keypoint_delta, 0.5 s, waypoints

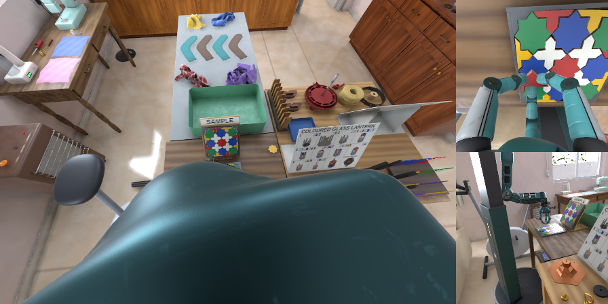R -81 853 201, -1 100 0, 89 1 -45, 14, tips 0 -18 152, 15 9 151, -10 6 152. Base. Camera 909, 0 91 41, 100 0 0

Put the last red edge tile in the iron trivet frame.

R590505444515500491491499505t500507497i491497496m510494494 B500500500
